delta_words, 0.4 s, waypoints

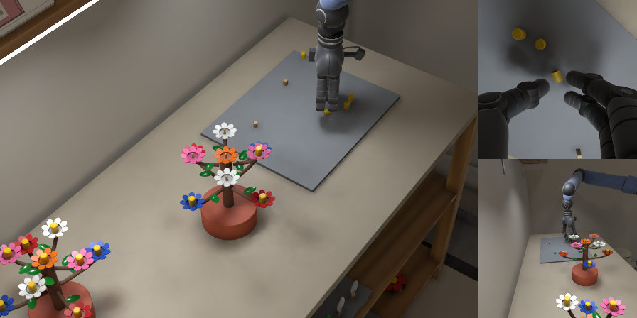R 184 1333 1532, 0 100 -3, -10 -3 -99, 20, tips 0 -22 176, 15 21 178, -15 21 178. Base. Camera 1390, -2 71 70, 100 3 0

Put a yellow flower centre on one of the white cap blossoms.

R left 2 down 26 tipaway 0t500500500i500500500m500500500 B500500500
